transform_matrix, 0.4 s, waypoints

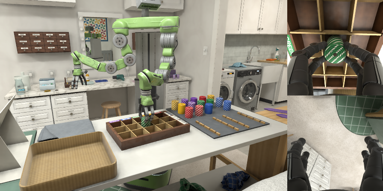R 180 -560 172, 0 0 -100, 100 2 0, 126, tips 18 -74 147, 18 74 147, -18 74 147, -18 -74 147. L 550 146 88, -1 0 -100, 73 69 0, 34, tips 19 25 146, 18 -25 146, -18 -26 146, -18 26 147. Base. Camera 1583 441 535, -92 -28 -27, -28 96 -1
right matrix: -0.015 1.000 -0.001 0.180 1.000 0.015 0.000 -0.560 0.000 -0.001 -1.000 0.172; gripper: 0.126; thumb: 0.018 -0.074 0.147; index: 0.018 0.074 0.147; middle: -0.018 0.074 0.147; ring: -0.018 -0.074 0.147
left matrix: -0.686 0.728 -0.006 0.550 0.728 0.686 0.000 0.146 0.004 -0.004 -1.000 0.088; gripper: 0.034; thumb: 0.019 0.025 0.146; index: 0.018 -0.025 0.146; middle: -0.018 -0.026 0.146; ring: -0.018 0.026 0.147
base: 0.000 0.000 0.000

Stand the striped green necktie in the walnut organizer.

right matrix: -0.015 1.000 -0.001 0.180 1.000 0.015 -0.001 -0.560 -0.001 -0.001 -1.000 0.172
left matrix: -0.686 0.728 0.000 0.551 0.728 0.686 0.000 0.146 0.000 0.000 -1.000 0.075; gripper: 0.018; thumb: 0.019 0.020 0.145; index: 0.018 -0.017 0.144; middle: -0.018 -0.015 0.144; ring: -0.018 0.016 0.144
